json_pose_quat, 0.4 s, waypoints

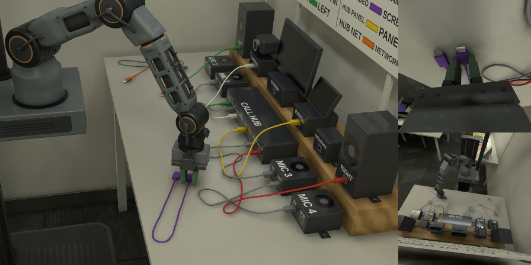R 442 -284 17, -1 0 -100, 91 -42 -1, 19. Base. Camera 131 -1450 889, 23 82 -51, 97 -25 4
{"arm": {"position": [0.442, -0.284, 0.017], "rotation": [0.004, -0.844, -0.536, 0.002], "gripper": 0.019}, "base": [0.000, 0.000, 0.000]}

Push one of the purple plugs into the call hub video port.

{"arm": {"position": [0.446, -0.277, 0.066], "rotation": [0.003, -0.853, -0.522, 0.002], "gripper": 0.000}}
